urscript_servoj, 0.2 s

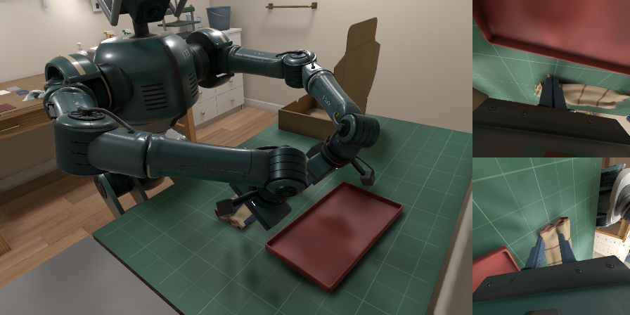R joints 93 22 -105 66 -50 99 -45, 452 -110 52, -59 16 -79, -80 0 60, 28. L joints 90 8 -104 49 -62 106 -144, 486 84 31, -54 5 -84, -10 -100 1, 2. Torso joints 272. Base. Camera 791 -479 468, -60 63 -49, 75 66 -6
servoj([1.6195, 0.3846, -1.8408, 1.1438, -0.8668, 1.7296, -0.7878]) # right
rq_move(190) # right
servoj([1.5630, 0.1315, -1.8164, 0.8504, -1.0795, 1.8471, -2.5216]) # left
rq_move(251) # left
set_torso([0.272])
set_base([0.000, 0.000, 0.0000])

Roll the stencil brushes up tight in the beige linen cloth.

servoj([1.6645, 0.3642, -1.8549, 1.2056, -0.9436, 1.7076, -0.9886]) # right
servoj([1.5659, 0.1325, -1.8152, 0.8521, -1.0779, 1.8492, -2.5196]) # left
rq_move(255) # left
set_torso([0.270])
